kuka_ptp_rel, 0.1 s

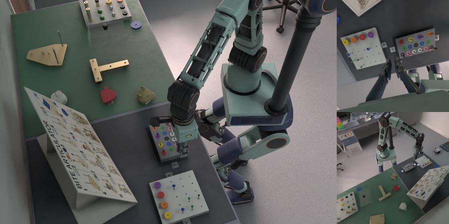R joints -50 13 5 103 -1 64 38, 286 363 103, 0 0 -100, 30 -95 0, 12. Torso joints 239. Base. Camera 325 976 1138, 0 -60 -80, -100 1 -1

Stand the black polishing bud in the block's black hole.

PTP_REL {A1 -1.58, A2 2.13, A3 0.71, A4 -2.80, A5 -0.48, A6 0.70, A7 2.37}
